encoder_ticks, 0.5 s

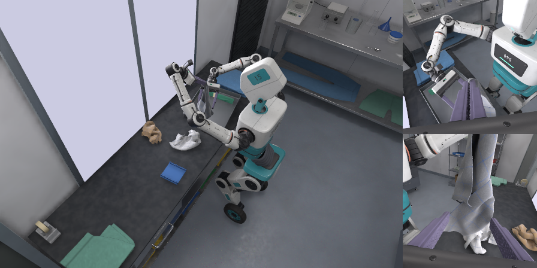R joints 116 28 -122 87 8 59 83, 425 58 248, -34 86 -39, 93 37 0, 92. L joints 123 28 -81 46 154 -115 -60, 424 118 495, -33 -69 -64, -90 43 1, 3. Torso joints 252. Base. Camera -290 1231 1639, 33 -53 -78, -81 -58 6
3363,2361,655,3035,2137,2717,2997,92,3450,2367,1129,2573,3800,738,1367,3,252,0,0,2048

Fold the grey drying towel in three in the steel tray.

3355,2320,674,2966,2131,2810,2997,85,3450,2367,1129,2574,3800,738,1368,5,252,0,0,2048
